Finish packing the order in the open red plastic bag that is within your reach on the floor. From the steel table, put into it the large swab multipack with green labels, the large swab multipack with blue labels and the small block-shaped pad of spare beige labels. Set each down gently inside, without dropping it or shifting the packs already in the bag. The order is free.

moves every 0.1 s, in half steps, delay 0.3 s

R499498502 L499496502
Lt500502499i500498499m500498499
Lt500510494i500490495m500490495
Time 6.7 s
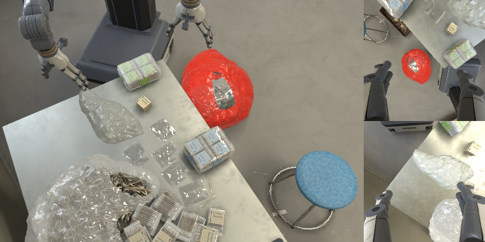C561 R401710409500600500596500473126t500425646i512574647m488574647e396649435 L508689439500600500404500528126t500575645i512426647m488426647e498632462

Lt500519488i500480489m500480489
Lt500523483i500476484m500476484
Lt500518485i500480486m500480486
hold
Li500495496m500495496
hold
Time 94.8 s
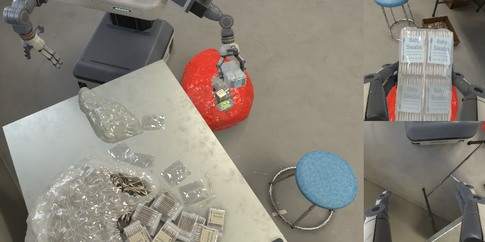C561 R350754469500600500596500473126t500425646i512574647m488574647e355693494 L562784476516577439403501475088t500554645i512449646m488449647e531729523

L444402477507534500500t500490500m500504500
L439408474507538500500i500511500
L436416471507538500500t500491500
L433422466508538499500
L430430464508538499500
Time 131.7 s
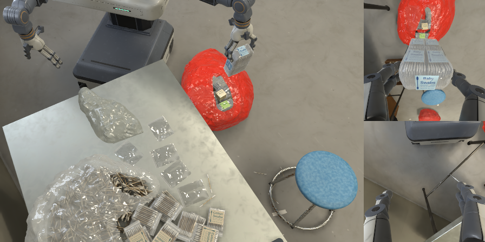C561 R350754469500600500596500473126t500425646i512574647m488574647e355693494 L565742469512599490590493543089t500556645i512449647m488450647e538684490

hold
L499496502
R500504500e498506499 L499502502e498506499
R500514500e498516499 L499512502e498516499
R500526500e500528500 L500524500e498526499
R499536502e500538500 L500532500e498536499
R499546502e500548500 L499544502e498546499
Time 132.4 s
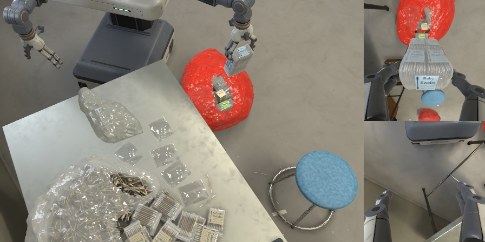C561 R350754469500600500596500473126t500425646i512574647m488574647e355693494 L565743470512599490590493543089t500556645i512449647m488451647e538685491

R499554502e498554499 L499552502e497554500
R500556500e498554499 L499554502e498554499
R500542500e498544499 L500540500e498542499
R500540500e500542500 L499538502e498540499
R499540502e500542500 L499536502e498540499
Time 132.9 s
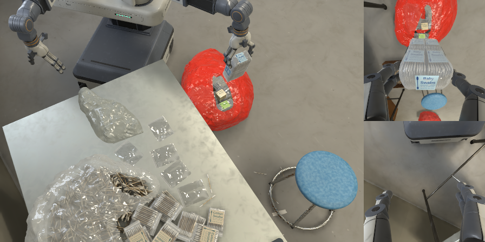C561 R350765469500600500596500473126t500425646i512574647m488574647e355704494 L565754470512599490590493543089t500556645i512449647m488451647e538696491

R499542502e500544500 L499540502e498542499
R499538502e498540499 L500536500e498540499
R500540500e498542499 L500538500e498542499
R500544500e498546499 L499542502e498544499
R500542500e498544499 L499540502e497542500
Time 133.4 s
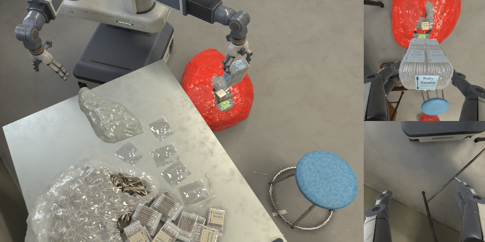C561 R350777469500600500596500473126t500425646i512574647m488574647e355715494 L565765470512599490590493543089t500556645i512449647m488451647e538707491

R499540502e500542500 L500536500e498540499
R499544502e500546500 L500540500e498544499
R500544500e498546499 L499542502e498546499
R500544500e498546499 L499544502e497548500
R500544500e498546499 L500542500e498546499
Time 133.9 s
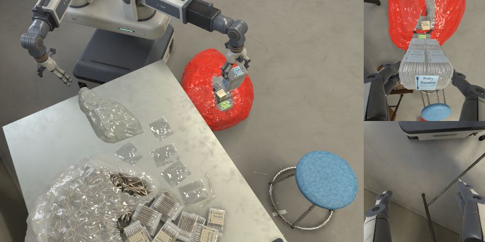C561 R350788469500600500596500473126t500425646i512574647m488574647e355727494 L565777470512599490590493543089t500556645i512449647m488451647e538719491

R499540502e498544499 L500538500e498542499
R499530502e498536499 L499528502e498534499
R500518500 L499518502
R500508500
hold
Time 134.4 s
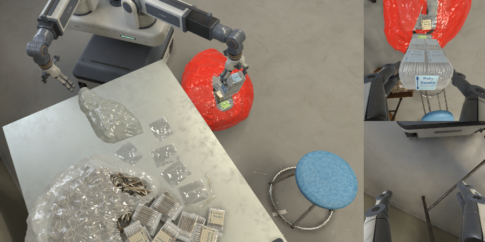C561 R350800469500600500596500473126t500425646i512574647m488574647e355739494 L565789470512599490590493543089t500556645i512449647m488451647e538731491

hold
hold
hold
L501506498502498501500
L501518496505498504500
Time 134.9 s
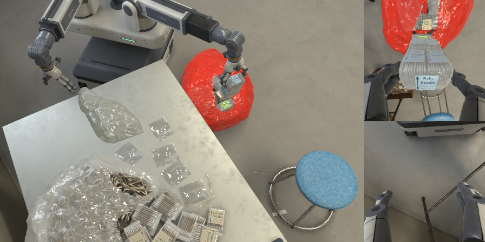C561 R350803469500600500596500473126t500425646i512574647m488574647e355741494 L565791470512599490590493543089t500556645i512449647m488451647e538733491

L503536492508498506500
L504548491510498510500
L504556491512496514500
L503556490513496513500
L503552490510498510500
L503544490507500508500
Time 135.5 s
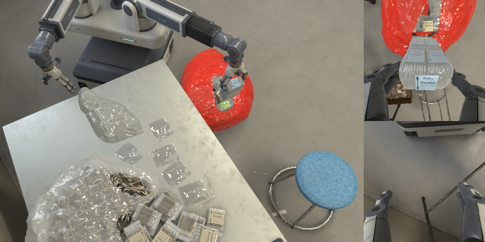C561 R350803469500600500596500473126t500425646i512574647m488574647e355742494 L565798468508600495589495544089t500556645i512449647m488451647e541739487

L503534492506500505500
L502528494
L504524495503500502500
L504522495
L506518492502500501500
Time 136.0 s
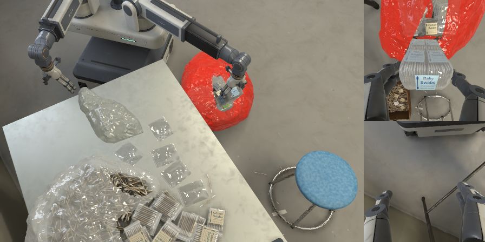C561 R350803469500600500596500473126t500425646i512574647m488574647e355742494 L566812466499600504589499546089t500556645i512449647m488451647e548750479

L504514491
L507510488
L507508488
L508506486
L508506486
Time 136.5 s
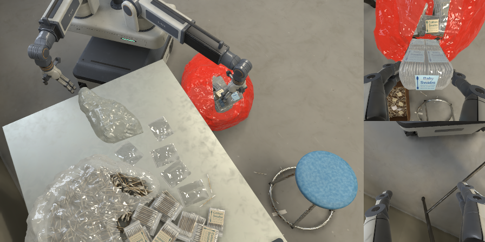C561 R350803469500600500596500473126t500425646i512574647m488574647e355742494 L567818464498600506589499546089t500556645i512449647m488451647e550755476

L508506486
L508506486
L508506486
L510506487
L507504490
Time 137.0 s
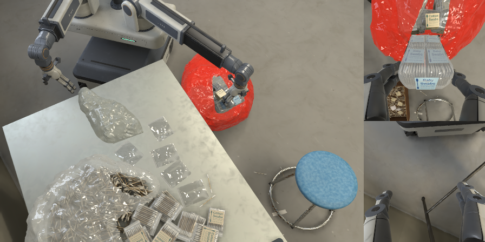C561 R350803469500600500596500473126t500425646i512574647m488574647e355742494 L570820460498600506589499546089t500557645i512449647m488451647e552757473

L505502494
hold
L501498498
hold
hold
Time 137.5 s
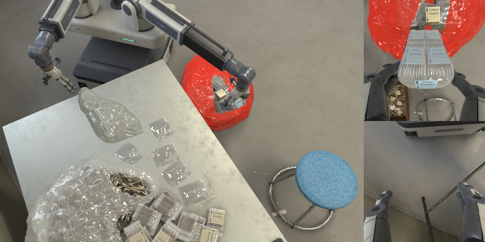C561 R350803469500600500596500473126t500425646i512574647m488574647e355742494 L572822457498600506589499546089t500557645i512449647m488451647e554759470

hold
L496494502
L492492507500502497500
L489486511496502495500
L486482515495504494500
L481480521493502492500
L479482527490502493500
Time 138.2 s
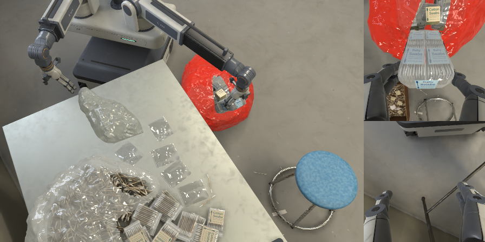C561 R350803469500600500596500473126t500425646i512574647m488574647e355742494 L571822458498600506589499545089t500557645i512449647m488451647e554758470

L480484533486500492500
L480484535484500491500
L478484539484498491500
L478486539484498491500
L476492537482500491500
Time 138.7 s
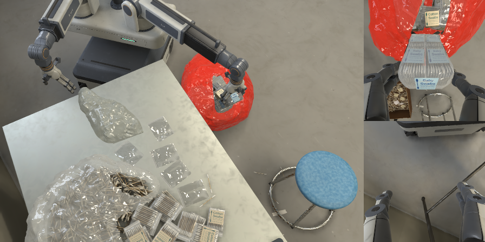C561 R350803469500600500596500473126t500425646i512574647m488574647e355742494 L567818463505600498590496544089t500557645i512449647m488451647e545755480

L477496540479500489500
L477498540477500487500
L479500537477500487500
L484500528482500491500
L490498520488500493500
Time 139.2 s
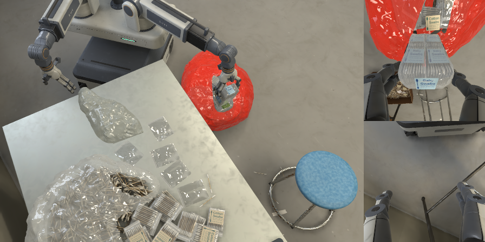C561 R350803469500600500596500473126t500425646i512574647m488574647e355742494 L561816473514597482589496545089t500557645i512449647m488451647e533754498

L494498511
L496498505498500499500
hold
hold
hold
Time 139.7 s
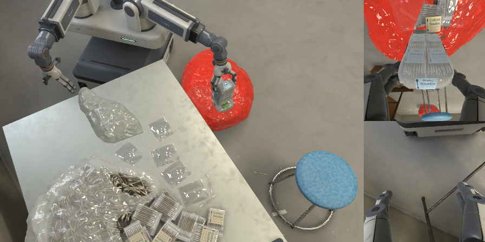C561 R350803469500600500596500473126t500425646i512574647m488574647e355742494 L558817479521593469589495546089t500557645i512449647m488451647e525756511

L501498498
L501500496499500502500
L503502492
L506502489499502502500
L507502485
L507502485
L508500483
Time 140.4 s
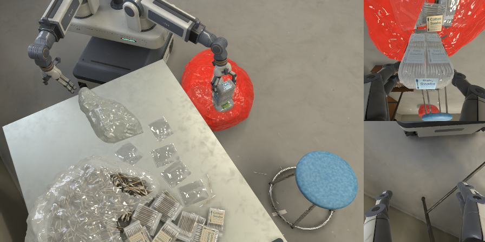C561 R350803469500600500596500473126t500425646i512574647m488574647e355742494 L558817478520593468589496546089t500557645i512449647m488451647e525757510

L509498482
L510496480
L509496482
L511498483
L511498483
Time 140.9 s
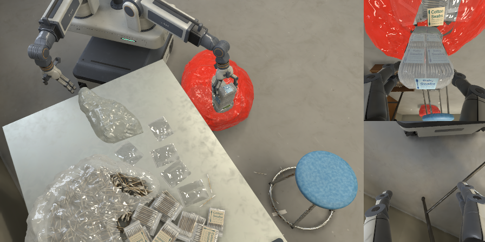C561 R350803469500600500596500473126t500425646i512574647m488574647e355742494 L560819474519593468589497545089t500557645i512449647m488451647e528758507

L513498483
L513498483
L511498483
L509498484
L507496488
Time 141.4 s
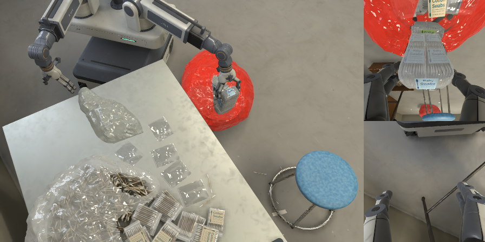C561 R350803469500600500596500473126t500425646i512574647m488574647e355742494 L563819469519593468589497545089t500557645i512449647m488451647e531758502

L506496492
hold
hold
hold
L498492503499500502500
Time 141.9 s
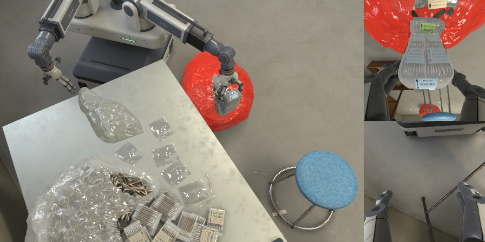C561 R350803469500600500596500473126t500425646i512574647m488574647e355742494 L566819465519593468589497545089t500557645i512449647m488451647e534759499

L495488506498500503500
L491478511495500506500
L486474515493500510500
L475474516489500514500
L463478512485500519500
L454482508484500521500
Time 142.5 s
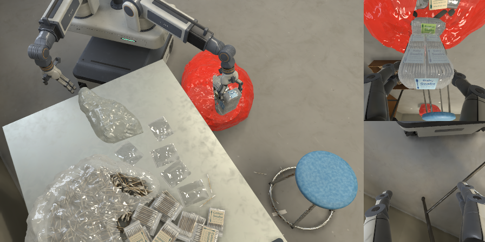C561 R350803469500600500596500473126t500425646i512574647m488574647e355742494 L565817466517593467589500545089t500557645i512449647m488451647e534757500

L450488502483498522500
L451498495484500521500
L457506490489500517500
L466514489493500512500
L476520489496500509500
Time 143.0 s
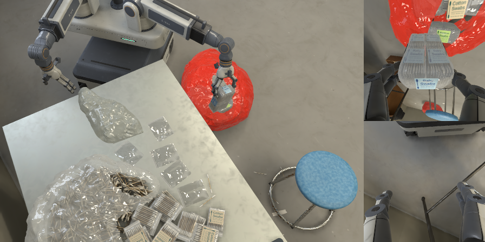C561 R350803469500600500596500473126t500425646i512574647m488574647e355742494 L555813468503589455588519544089t500557645i512449647m488451647e532755508

L486526495496500505500
L494528498
L499530502
L503530502m500512499
L506524505
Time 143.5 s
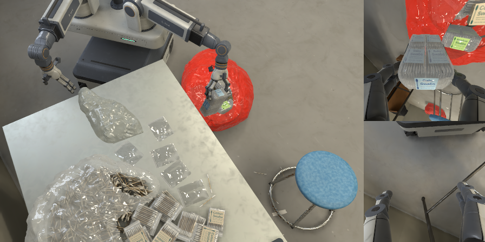C561 R350803469500600500596500473126t500425646i512574647m488574647e355742494 L547817466494586450585531543089t500557645i512449647m488451647e530760509

L512516507501500498500
L517508511502500497500t500491501i500502500m500511500
L520504513t500492501
L520502513502500497500
L521502511502500497500
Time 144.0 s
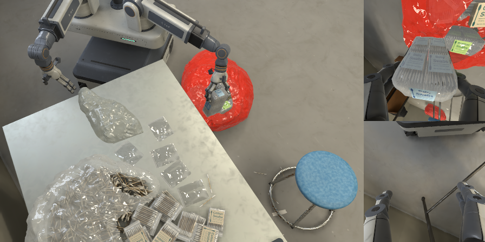C561 R350803469500600500596500473126t500425646i512574647m488574647e355742494 L548823466494586449585531542090t500557645i512449647m488450646e531765510

L521500511504500495500
L523500513
L520500513502500497500
L520498513502500497500
L516498509502500497500
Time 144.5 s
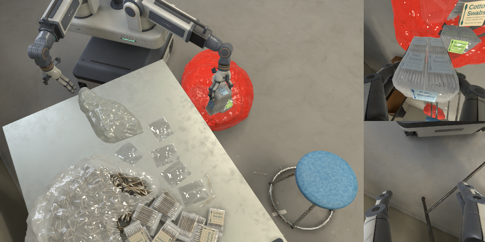C561 R350803469500600500596500473126t500425646i512574647m488574647e355742494 L553823469496587451586528543090t500557645i512449647m488450646e534765511

L511498506
hold
hold
L502500501m500513501
hold
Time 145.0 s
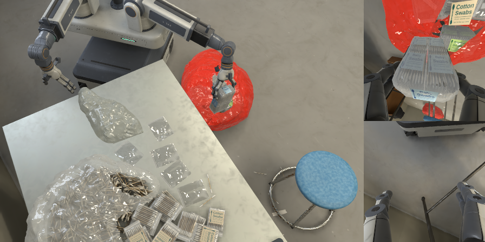C561 R350803469500600500596500473126t500425646i512574647m488574647e355742494 L557823472498588452586525543091t500557645i512449647m488450646e537765512

Lt500491501i500504501m500514500
Li500505501m500517500
Lt500489501i500507501m500518500
L500496497m500519499
L498494496503498502500t500488501
L494490491505498504500m500516500
L491488488506498505500i500504500m500512500
L486490489t500489501i500502500m500511500
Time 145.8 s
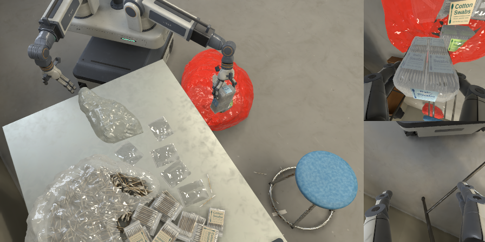C561 R350803469500600500596500473126t500425646i512574647m488574647e355742494 L558823472498588453586525544090t500558645i512450648m488452647e537764512

L482494491500500503500m500510500
L482500494t500490501i500501500
L488506496499500502500m500510500
L494512498m500511500
L497514500m500512500
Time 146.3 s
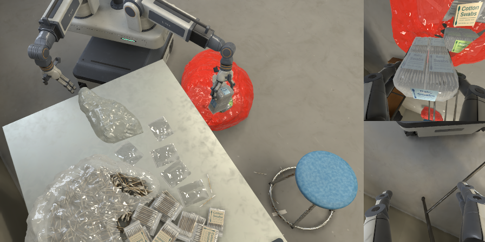C561 R350803469500600500596500473126t500425646i512574647m488574647e355742494 L554822469496589455585526545089t500558645i512451648m488452647e536763509

L500514503i500503500m500514499
L502512501
L502510501
L500508500t500489501m500511500
hold
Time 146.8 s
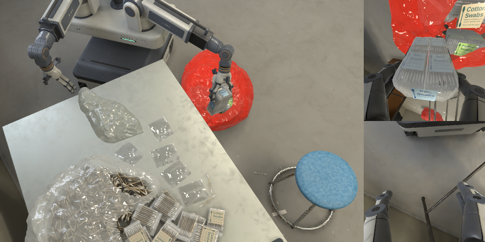C561 R350803469500600500596500473126t500425646i512574647m488574647e355742494 L553826469496589455585527545090t500558645i512450648m488452647e535766508

hold
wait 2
L502498504502500497500t500490501i500502500m500513500
L506502505505500494500
L511504509506500489500
L514504511506500489500
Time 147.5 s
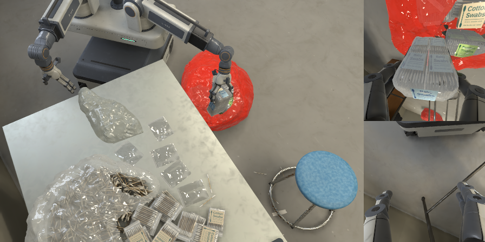C561 R350803469500600500596500473126t500425646i512574647m488574647e355742494 L554828469496589455585527545090t500558645i512450648m488451647e535767508

L517502513504500491500
L519500512503500492500
L520500513502500494500
L520500513502500494500
L520500513
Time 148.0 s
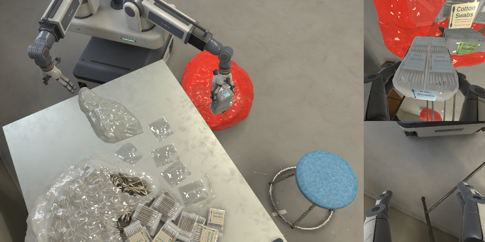C561 R350803469500600500596500473126t500425646i512574647m488574647e355742494 L557829471502591459587519546090t500558645i512450648m488451647e534768508

L519498512502500497500
L519498512502500497500
L519498512502500494500t500489500i500504500m500515499
L517498511
L511498509
